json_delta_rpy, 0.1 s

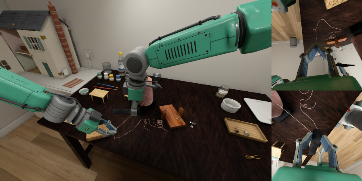R 448 51 174, 0 6 -100, -100 -3 0, 27. L 383 133 105, 12 -72 -68, 99 16 0, 0. Base. Camera 130 11 515, 80 8 -60, 11 -99 0

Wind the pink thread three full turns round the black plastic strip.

{"right": {"position": {"x": 3.3, "y": 8.3, "z": -1.5}, "rotation": {"roll": -0.6, "pitch": 0.2, "yaw": 2.0}, "grip": 0.15}}
